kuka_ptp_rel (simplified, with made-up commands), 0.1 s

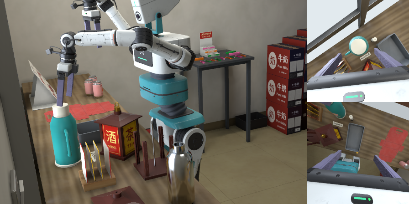R joints 154 22 -114 85 -33 102 -124, 358 -108 483, 0 0 -100, 0 -100 0, 128. L joints 120 22 -116 64 120 -78 4, 609 142 308, 18 -12 -98, -54 -84 0, 128. Torso joints 401. Base. Camera 1002 1753 783, -43 -85 -31, -88 47 -7

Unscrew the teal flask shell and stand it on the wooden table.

R: PTP_REL {A1 -0.06, A2 -0.14, A3 0.00, A4 -0.13, A5 0.00, A6 0.01, A7 -0.01}
L: PTP_REL {A1 -0.03, A2 0.10, A3 0.01, A4 -0.05, A5 0.00, A6 -0.04, A7 -0.13}
SET_base({forward 3.2, left -0.4, turn_left -0.52})
